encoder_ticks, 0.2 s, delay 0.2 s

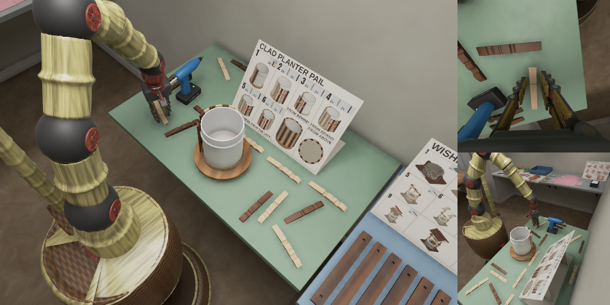R joints -32 15 15 118 10 27 -48, 435 275 43, 4 12 -99, -94 33 0, 32. Torso joints 126. Base. Camera 23 -472 1001, 40 38 -83, 69 -72 0
1689,2214,2216,3394,2162,2357,1504,32,126,0,0,2048

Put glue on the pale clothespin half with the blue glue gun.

1537,2355,2133,3196,1886,2756,1735,72,126,0,0,2048
